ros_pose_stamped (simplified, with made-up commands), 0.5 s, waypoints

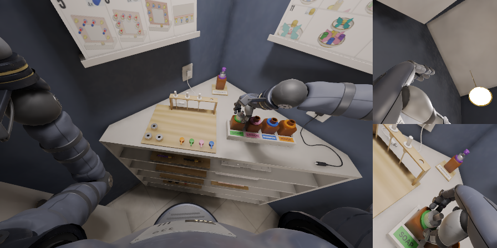R 482 -252 988, 0 1 -100, 99 11 0, 38, tips 15 20 124, 24 73 125, 7 73 126, -10 40 66, -22 39 59. L 343 218 1436, 32 -63 70, 20 -68 -71, 96, tips 15 12 123, 21 -106 124, 4 -106 125, -13 -107 122, -28 -104 102. Camera 125 -4 1393, 62 -3 -78, -4 -100 0
right_pose: {position: {x: 0.4820, y: -0.2518, z: 0.9880}, orientation: {x: -0.666, y: -0.746, z: -0.004, w: 0.002}}
right_gripper: {position: 0.0380}
right_thumb: {thumb_x: 0.0150, thumb_y: 0.0200, thumb_z: 0.1243}
right_index: {index_x: 0.0242, index_y: 0.0733, index_z: 0.1253}
right_middle: {middle_x: 0.0066, middle_y: 0.0729, middle_z: 0.1256}
right_ring: {ring_x: -0.0101, ring_y: 0.0402, ring_z: 0.0661}
right_little: {little_x: -0.0217, little_y: 0.0394, little_z: 0.0591}
left_pose: {position: {x: 0.3434, y: 0.2180, z: 1.4356}, orientation: {x: -0.114, y: 0.369, z: -0.909, w: 0.159}}
left_gripper: {position: 0.0960}
left_thumb: {thumb_x: 0.0151, thumb_y: 0.0120, thumb_z: 0.1231}
left_index: {index_x: 0.0211, index_y: -0.1057, index_z: 0.1242}
left_middle: {middle_x: 0.0040, middle_y: -0.1062, middle_z: 0.1253}
left_ring: {ring_x: -0.0125, ring_y: -0.1069, ring_z: 0.1215}
left_little: {little_x: -0.0281, little_y: -0.1044, little_z: 0.1022}

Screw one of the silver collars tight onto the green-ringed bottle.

right_pose: {position: {x: 0.4841, y: -0.2529, z: 0.9877}, orientation: {x: -0.471, y: -0.882, z: -0.008, w: 0.005}}
right_gripper: {position: 0.0274}
right_thumb: {thumb_x: 0.0153, thumb_y: 0.0229, thumb_z: 0.1244}
right_index: {index_x: 0.0241, index_y: 0.0629, index_z: 0.1254}
right_middle: {middle_x: 0.0066, middle_y: 0.0671, middle_z: 0.1256}
right_ring: {ring_x: -0.0102, ring_y: 0.0395, ring_z: 0.0656}
right_little: {little_x: -0.0215, little_y: 0.0397, little_z: 0.0589}
left_pose: {position: {x: 0.3438, y: 0.2189, z: 1.4353}, orientation: {x: -0.114, y: 0.369, z: -0.909, w: 0.159}}
